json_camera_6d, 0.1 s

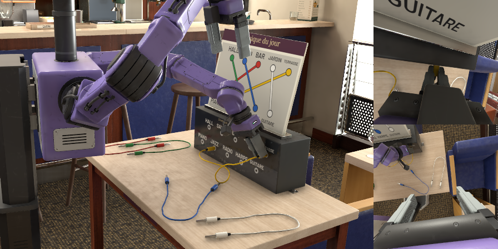R 104 -179 1131, 19 90 39, 56 23 -79, 94. L 231 89 1485, 46 86 20, 51 -7 -86, 12. Base. Camera 644, 3 -95 -30
{"right": {"position": [0.104, -0.179, 1.131], "rotation": [0.803, -0.375, 0.463, 0.564, 0.226, -0.794], "gripper": 0.094}, "left": {"position": [0.231, 0.089, 1.485], "rotation": [0.727, -0.499, 0.472, 0.508, -0.072, -0.858], "gripper": 0.012}, "base": [0.000, 0.000, 0.000]}

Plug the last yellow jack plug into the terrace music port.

{"right": {"position": [0.104, -0.179, 1.131], "rotation": [0.803, -0.375, 0.463, 0.564, 0.226, -0.794], "gripper": 0.094}, "left": {"position": [0.231, 0.090, 1.485], "rotation": [0.726, -0.500, 0.473, 0.509, -0.071, -0.858], "gripper": 0.024}, "base": [0.000, 0.000, 0.000]}
